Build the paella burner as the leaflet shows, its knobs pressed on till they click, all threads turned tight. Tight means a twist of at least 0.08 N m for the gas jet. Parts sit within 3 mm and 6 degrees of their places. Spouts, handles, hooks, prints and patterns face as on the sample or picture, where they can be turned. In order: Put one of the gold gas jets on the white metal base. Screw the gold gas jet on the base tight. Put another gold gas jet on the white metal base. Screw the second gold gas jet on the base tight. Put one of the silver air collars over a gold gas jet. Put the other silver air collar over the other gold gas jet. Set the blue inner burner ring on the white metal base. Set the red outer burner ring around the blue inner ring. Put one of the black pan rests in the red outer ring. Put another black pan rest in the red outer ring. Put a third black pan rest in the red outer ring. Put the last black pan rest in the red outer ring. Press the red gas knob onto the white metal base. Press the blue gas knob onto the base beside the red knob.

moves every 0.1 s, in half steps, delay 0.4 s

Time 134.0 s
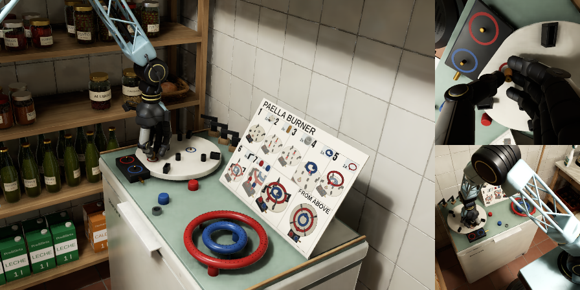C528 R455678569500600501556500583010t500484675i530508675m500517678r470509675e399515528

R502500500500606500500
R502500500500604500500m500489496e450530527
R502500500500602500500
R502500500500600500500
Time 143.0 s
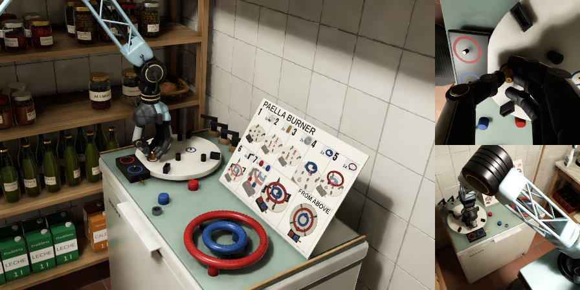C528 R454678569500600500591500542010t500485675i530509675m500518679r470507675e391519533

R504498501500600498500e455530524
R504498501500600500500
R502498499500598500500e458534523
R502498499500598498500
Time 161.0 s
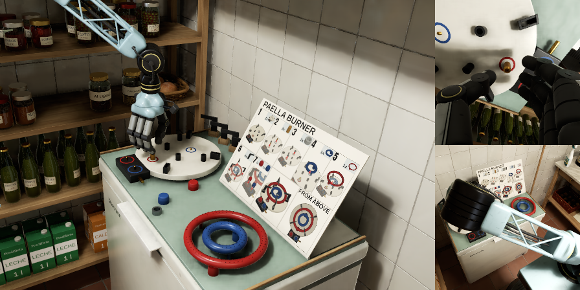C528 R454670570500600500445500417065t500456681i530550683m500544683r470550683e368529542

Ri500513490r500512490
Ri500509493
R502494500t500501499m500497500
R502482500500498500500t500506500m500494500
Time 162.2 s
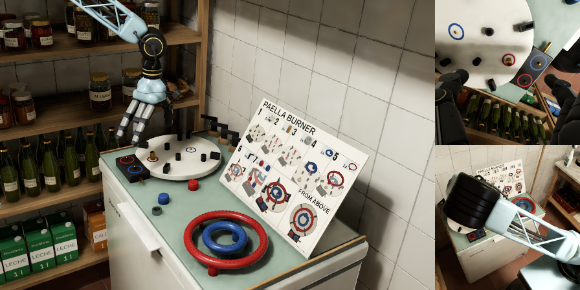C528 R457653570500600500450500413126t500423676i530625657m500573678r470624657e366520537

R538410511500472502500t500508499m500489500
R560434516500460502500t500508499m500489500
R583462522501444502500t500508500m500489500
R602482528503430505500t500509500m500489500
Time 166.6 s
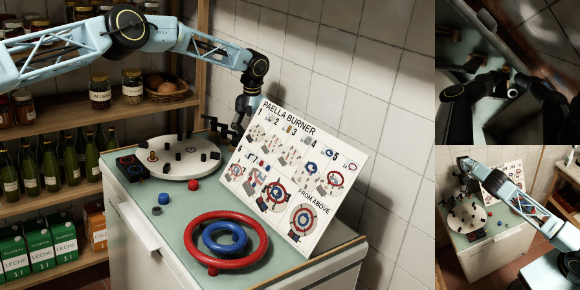C528 R539675596508599509597494476022t500476676i530625657m500522678r470625657e443572527

R498530500
R498538500
R500538500
R500528500
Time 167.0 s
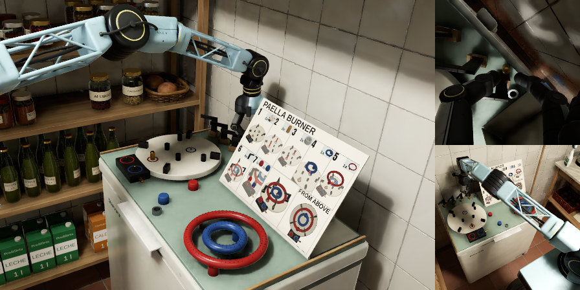C528 R538677596508599509597494476022t500476676i530625657m500522678r470625657e443572527

R500516500
R500504500
hold
hold
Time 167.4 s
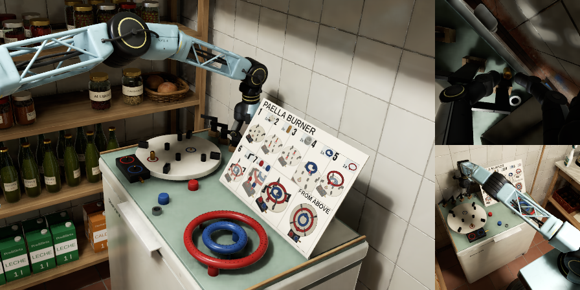C528 R538684596508599509597494476022t500476676i530625657m500522678r470625657e444578526

Rt500503500m500496500
R500496500t500505500m500495500
Rm500495500
Rt500505500m500495500
Rt500501500m500499500
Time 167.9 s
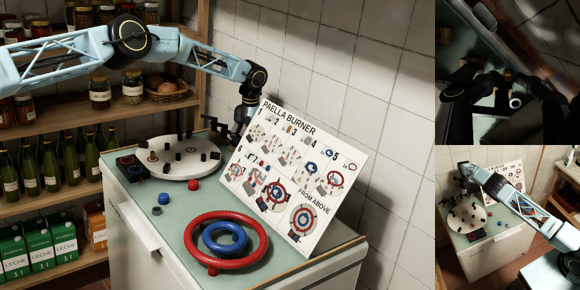C528 R538685596508599509597494476022t500476676i530625657m500521678r470625657e444578526

Rt500503499i500497503m500495498r500498502
Ri500493506m500494497r500494505
Rt500504499i500493506m500493498r500493506
Ri500493505m500494498r500493506
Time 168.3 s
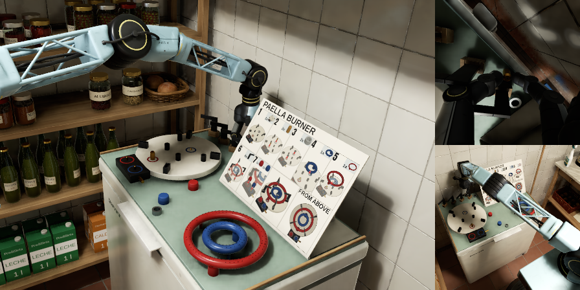C528 R538684596508599509597494476012t500481676i530625657m500516678r470625657e444578526

R500496500i500493505r500493505
R500490500i500493505r500495503
R500478500i500492505r500497502
R499464498r500495504
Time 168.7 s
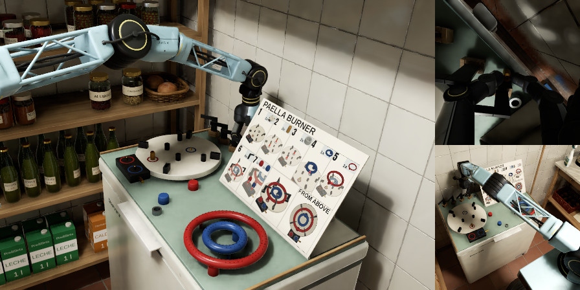C528 R538684596508599509597494476011t500481676i530618662m500515678r470619662e444578526

R498450500i500495503r500493504
R496438499r500497502
R488432499
R474430496500496502500r500498501e467432511
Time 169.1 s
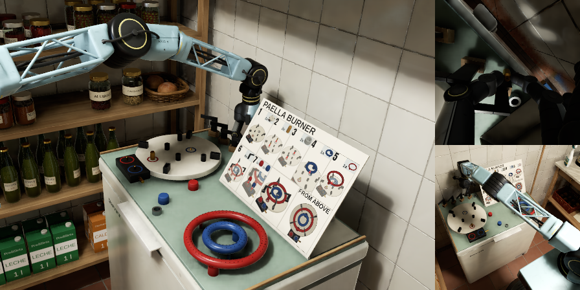C528 R538682596508599509597494476011t500481676i530609669m500515678r470613666e443575527

R450438492500492502500r500498501
R429450489498488500500
R407468486500486500500r500498501
R391482485500484500500
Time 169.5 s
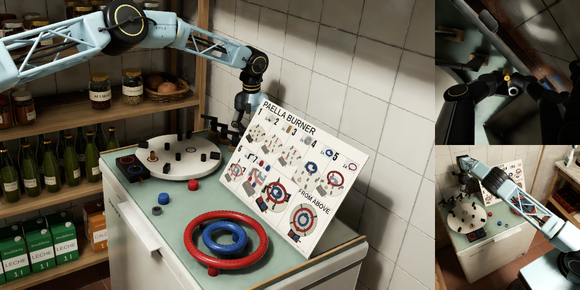C528 R537670596508599509597494476011t500481676i530606671m500515678r470609669e440563528

R383494483498484501500
R380498484498482501500
R386508486498482501500
R397520484500484502500e444452501
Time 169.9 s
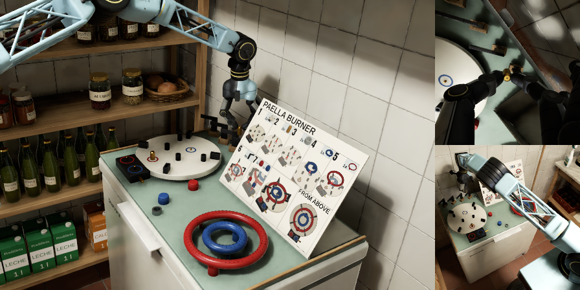C528 R522661594507599511599494485010t500481676i530606671m500515678r470606671e426542530

R413536488500486502500
R434550491500490502500
R458550494498494501500
R477542495
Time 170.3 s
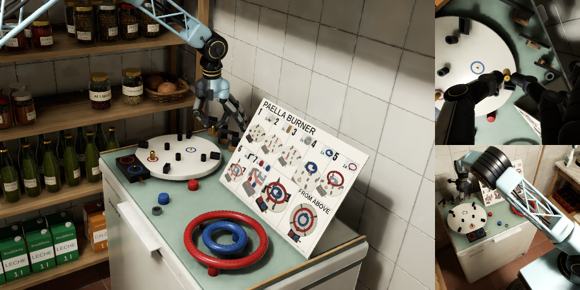C528 R499661591506599511600494497010t500481676i530606671m500515678r470605671e412528531

R488526499500498500500
R496512499
hold
hold
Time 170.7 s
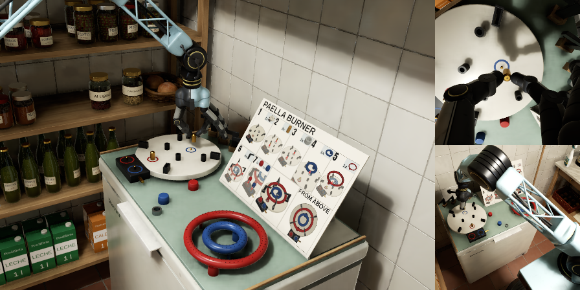C528 R487671589505599511600495503010t500481676i530606671m500515678r470605671e409528532

hold
R500500500
R500504500
R499508498
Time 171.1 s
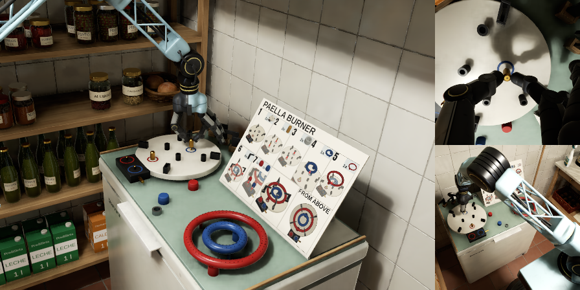C528 R486673589505599511600495503010t500481676i530606671m500515678r470605671e409529532

R499510498
R500510498
R500512500
R500512500
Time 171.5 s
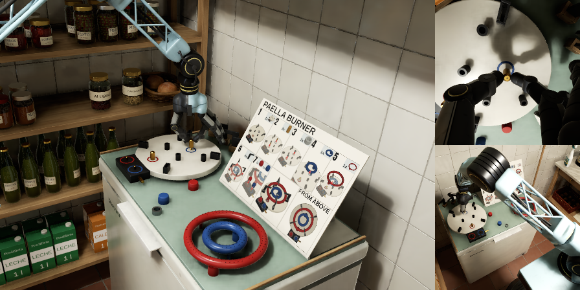C528 R485674589505599511600495503010t500481676i530606671m500515678r470605671e410529532

R500514500
hold
hold
hold
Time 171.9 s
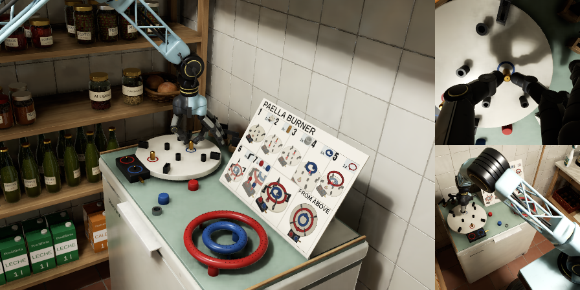C528 R486675588505599511600495503010t500482676i530606671m500516678r470605671e410530533

hold
hold
Rt500502499m500497499
Rt500501500m500499500
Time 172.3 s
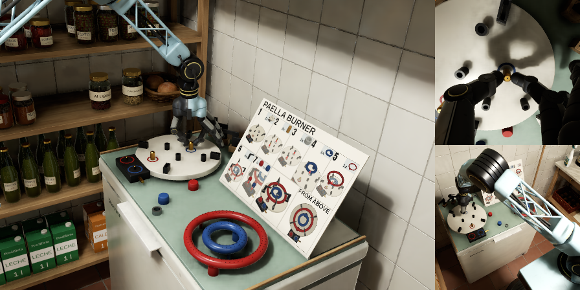C528 R485677589505599511600495503011t500481676i530606671m500516678r470605671e410531533

Rt500499500m500501500
hold
Rt500499500m500501500
R500500500t500498500m500502500
Rt500495500i500501499m500505500r500501499
Rt500495500i500510494r500510493
Ri500514491r500514491
Rt500499499i500513490r500513491
Ri500508493r500510493
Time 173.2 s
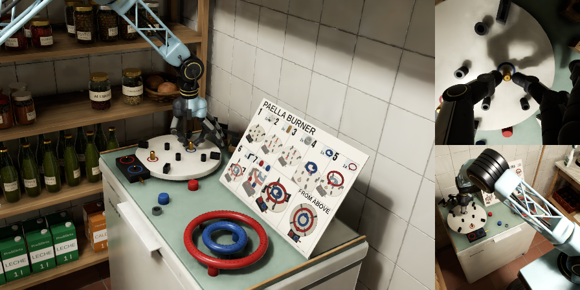C528 R486677588505599511600495503018t500478676i530606671m500519678r470605671e410531533

Ri500505496r500506495
Ri500508493r500504496
Ri500505496r500502498
Ri500504497
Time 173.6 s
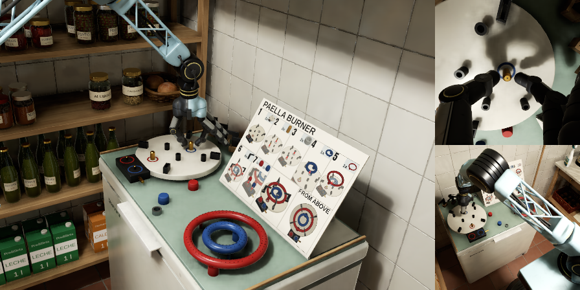C528 R486677589505599511600495503023t500475676i530618663m500522678r470620661e410531533

R500498500r500501499
R500490500
R500480500
R500470498
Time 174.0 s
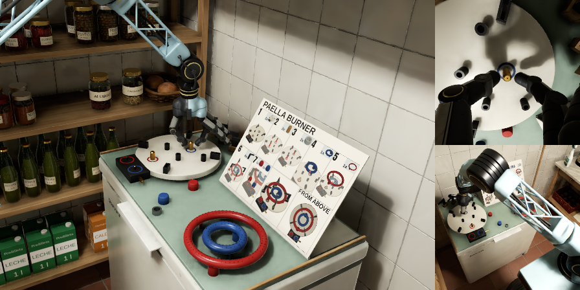C528 R486677589505599511600495503023t500475675i530624658m500522678r470624657e410531533

R500464498
R500466498
R498474500
R498486500
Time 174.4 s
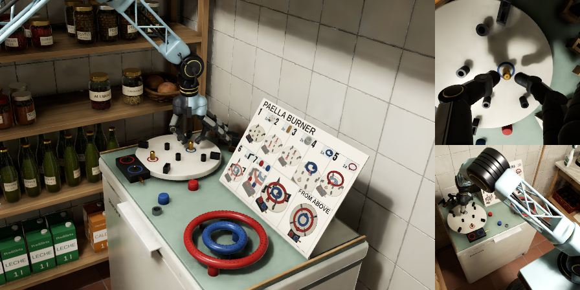C528 R486673589505599511600495503023t500475675i530624658m500522678r470624657e410529532

hold
hold
hold
Rt500497502i500499500m500504501r500499501
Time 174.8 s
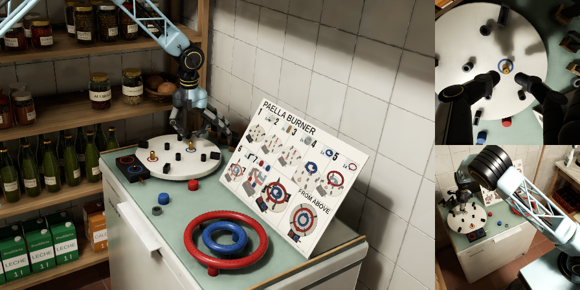C528 R485668589505599511600495503023t500475675i530624658m500522678r470624657e408526531

Rt500480506i500492506m500520505r500491507
Rt500456506i500485511m500544505r500479515
Rt500442500i500480513m500551501r500471518
Rt500453496i500479510m500547495r500475514
Rm500528494
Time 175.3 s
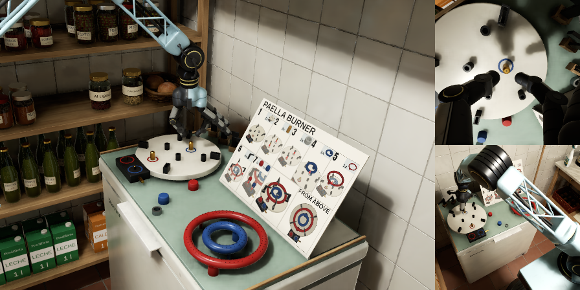C528 R485668589505599511600495503035t500470678i530618662m500528680r470622659e408526531

Rt500485495i500494501m500514496
hold
hold
R500500500498490500500t500501499i500497500m500497500r500496500
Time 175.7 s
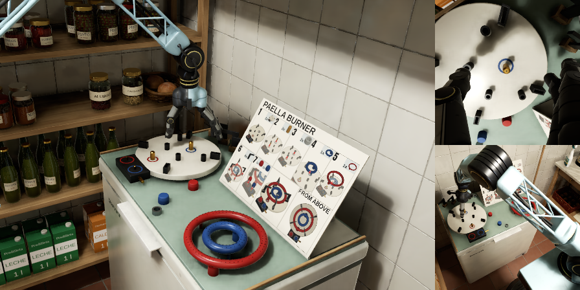C528 R485668589505599511600495503151t500413678i530590679m500588679r470592677e408526531

R500500500499478498500t500505499i500493500m500493500r500493500
R500500500497456495500t500508500i500491500m500490500r500491500
R500500498495438495500t500510500i500490500m500490500r500490500e517494488
R502498500494420492500t500510500i500490500m500490500r500490500
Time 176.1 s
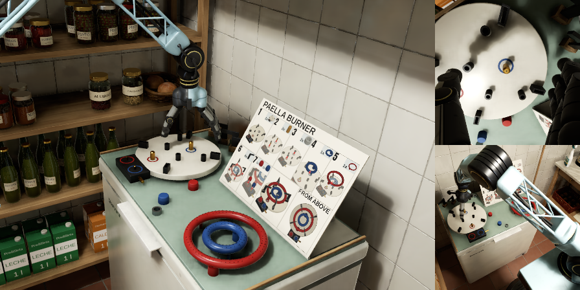C528 R485668589505599511600495505152t500409676i530590678m500589678r470589678e408526531

R500500502494410492500t500508500i500490500m500490500r500490500
R502498500494404492500t500506499i500490499m500490499r500490499
R500500500493404494500t500506499i500489499m500490499r500489499
R500500500493402494500t500507500i500489500m500490500r500489500e534496479
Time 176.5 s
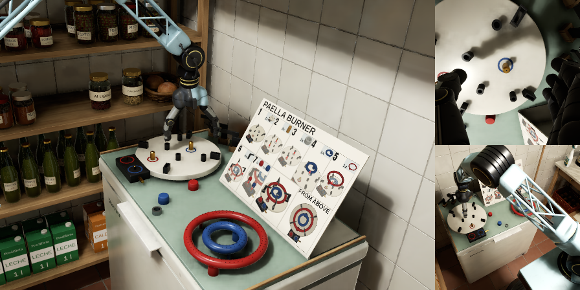C528 R485668588504599510589492544132t500421677i530576679m500576679r470576678e412525529

R500502500493402494500t500508499i500489500m500490500r500489500
R500500500495402495500t500509499i500489500m500489500r500489500
R500500500495404495500t500509500i500489500m500488500r500489500
R502500500495404495500t500509500i500489500m500488500r500489500
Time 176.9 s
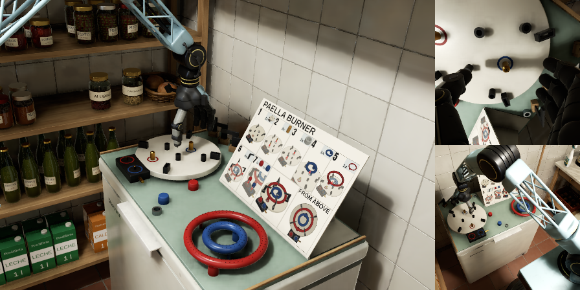C528 R485668589503600508542492590112t500428676i530563678m500563678r470563678e419523524

R500500500495404497500t500510500i500489500m500489500r500488500
R500500500495402497500t500510500i500489500m500489500r500488500e532506479
R500500500495402497500t500510500i500488500m500489500r500488500
R498502501495402497500t500510500i500488500m500488500r500489500
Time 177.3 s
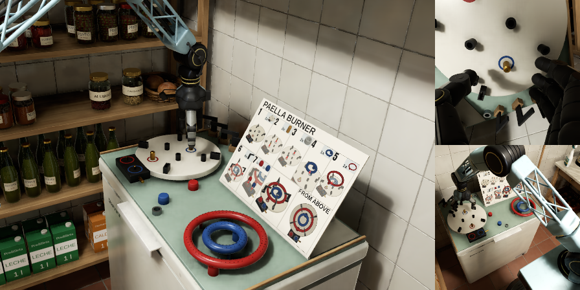C528 R485668589502600506475495597088t500438676i530550678m500549678r470550678e426523519

R500500500497404497500t500511500i500488500m500488500r500489500
R502502500496404499500t500512500i500489500m500488500r500489500
R500500500496402499500t500512500i500495500m500495500r500495500
R500500502496402499500t500512500i500495500m500495500r500496500
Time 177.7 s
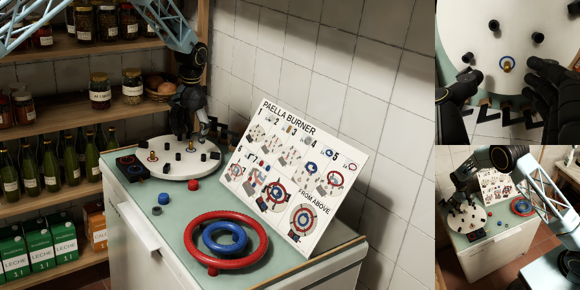C528 R485669589501600503415499552060t500451676i530534678m500534678r470534678e433524515

R500500500496404499500t500512500i500496500r500496500e531512481
R500500498496412501500t500512500m500497500
R500502502498424501500t500503499m500497500r500498500
R500500502498446500500t500511496i500493498m500493498r500493498
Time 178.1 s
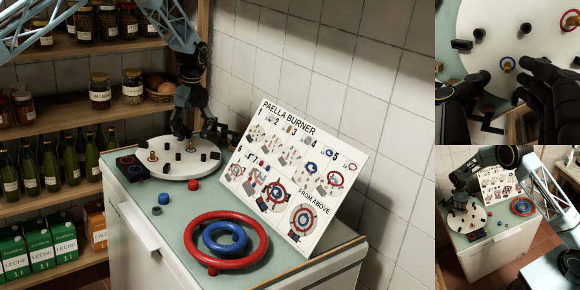C528 R485669589500600502400501496040t500462676i530526678m500526678r470526678e440526509

R500500500500466500500t500502500i500500501m500499500r500500501
R498500500500484500500t500503500i500499500m500499500r500499500
Rt500510498i500496499m500496499r500496499
Rt500500501i500502500m500502500r500502500
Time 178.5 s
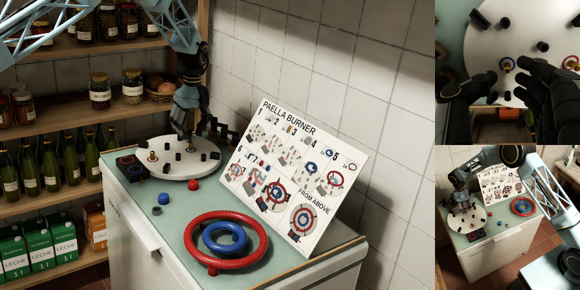C528 R486669589500600500416500446026t500472675i530522678m500521678r470522677e445529506

R498498500500500500500
Rm500504501
R500500500
R500506500
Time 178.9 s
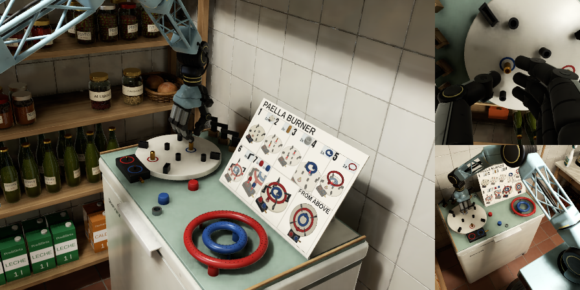C528 R485669589500600500420500440016t500479674i530519677m500519677r470519677e446529506

R500510500
R500516498
R500520498
R500526500
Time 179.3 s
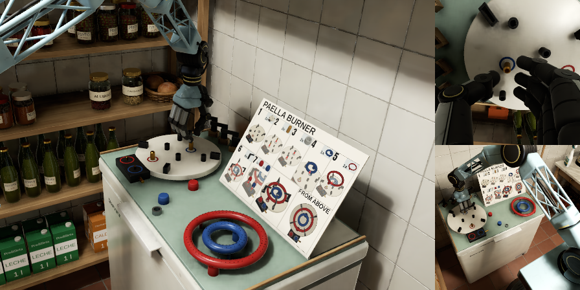C528 R485669589500600500420500439024t500475676i530523678m500522678r470523678e446529506

R500526500
R500524500
R500520500
R500514500
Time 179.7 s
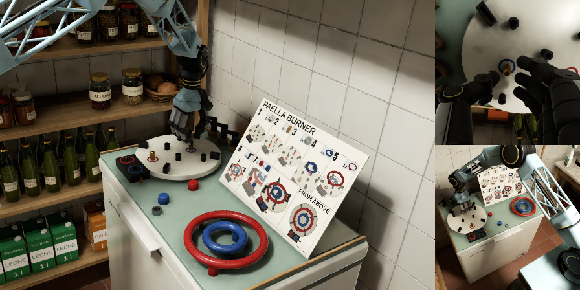C528 R485673589500600500420500440024t500475676i530523678m500522678r470523678e447532507

R500508500
hold
hold
hold
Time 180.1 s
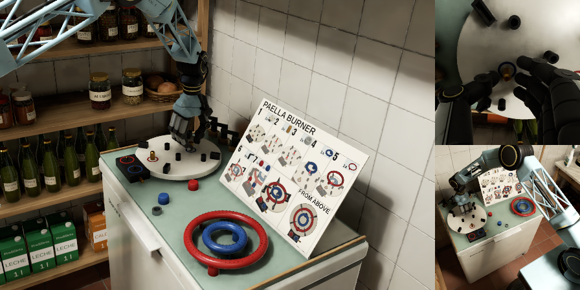C528 R485677589500600500420500440024t500475676i530523678m500522678r470523678e448534508

Rt500503500i500497500m500497500r500497500
R502498500t500505500i500495500m500495500r500494500
Rr500496500
R502500500500506500500t500505500i500495500m500495500r500496500
R500500500500534500500t500504500i500495500m500495500r500496500
R500500500500566500500t500504500m500501500r500496500e475492521
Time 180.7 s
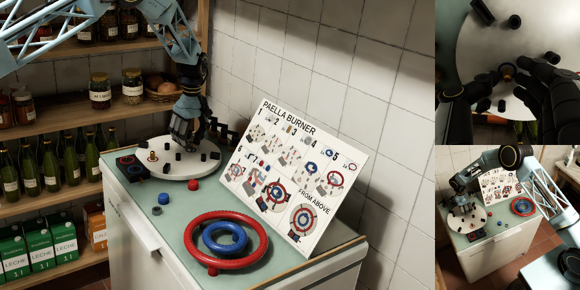C528 R485677589500600500420500440020t500477676i530521678m500520678r470520678e448535508

R500498500500592500500t500502499i500499500m500498499r500500499
R500500500500604500500t500507497i500498499m500495498r500498499
R500500498500608500500t500512495i500495498m500491497r500496498
R500500498500610500500t500513494i500495497m500491497r500495498e460492532
